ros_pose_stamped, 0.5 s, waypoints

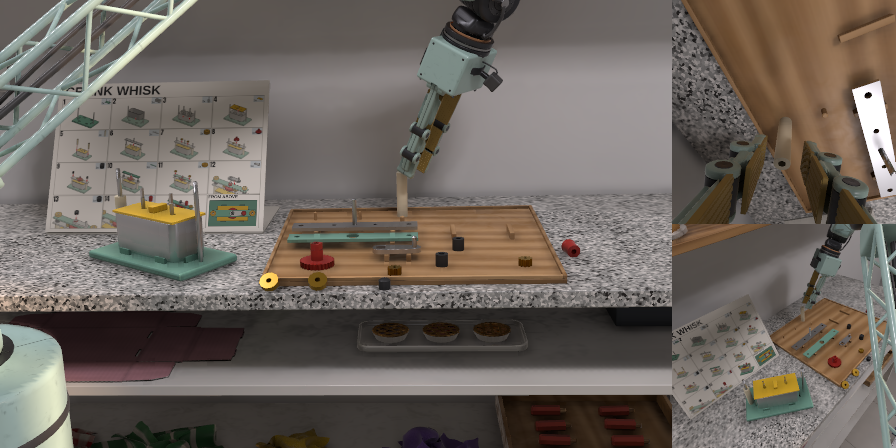R 206 -920 119, 39 15 -91, -35 94 0, 40. Base. Camera -1131 209 492, 79 -55 -27, -58 -81 -3
pose: {position: {x: 0.2062, y: -0.9199, z: 0.1189}, orientation: {x: -0.174, y: 0.961, z: 0.040, w: 0.213}}
gripper: {position: 0.0396}
base: {forward: 0.0000, left: 0.0000, turn_left: 0.000}

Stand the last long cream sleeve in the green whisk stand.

pose: {position: {x: 0.2211, y: -0.9142, z: 0.0861}, orientation: {x: -0.173, y: 0.961, z: 0.040, w: 0.212}}
base: {forward: 0.0001, left: 0.0000, turn_left: 0.000}
